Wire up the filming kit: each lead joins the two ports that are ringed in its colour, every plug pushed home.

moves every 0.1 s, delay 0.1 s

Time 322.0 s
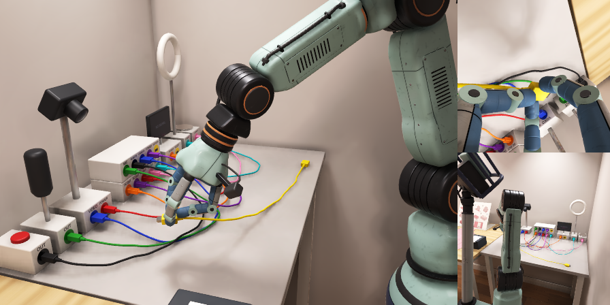C520 R479590409450587496414450493011t500494633i516506647m485506647e585502442

R490491537500513500500
R497490548500508500500
R501490553500505500500
R503491555500504500500
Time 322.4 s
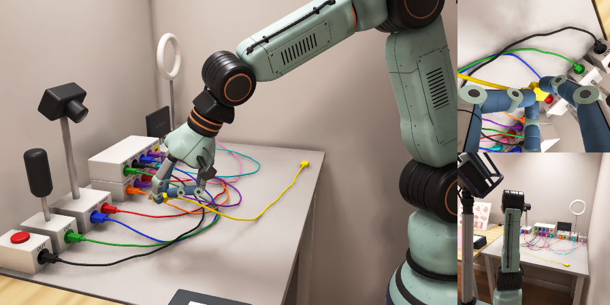C520 R474586424452587505413451510011t500494633i516506647m485506647e584502442

R503492555501504500500
R503493556501504500500
R502495556501504500500
R500500555501503500500
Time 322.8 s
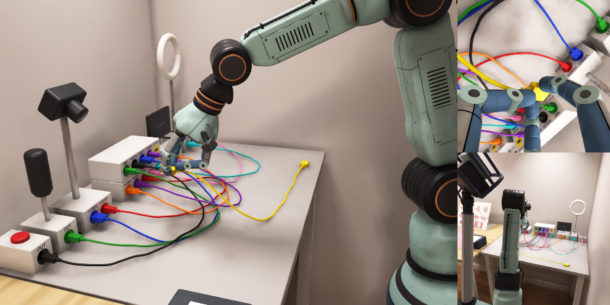C520 R475582449452587508414451515011t500494633i516506647m485506647e588501444

R498505555500504499500
R497506555500504499500
R497507555501504500500
R497507556501504500500
